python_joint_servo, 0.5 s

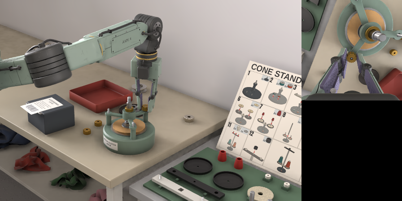R joints 95 110 -84 101 111 -91 158, 595 -323 913, 0 0 -100, -49 87 0, 23. Torso joints 592. Base. Camera -433 -1293 1571, 67 62 -42, 69 -73 2
arm.servo_j([1.651, 1.925, -1.475, 1.762, 1.938, -1.595, 2.759])
arm.gripper.move(0.023)
torso.move(0.592)
base.move(0.000, 0.000, 0.000)

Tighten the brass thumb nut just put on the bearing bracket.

arm.servo_j([1.640, 1.848, -1.410, 1.762, 1.874, -1.671, 2.160])
arm.gripper.move(0.035)
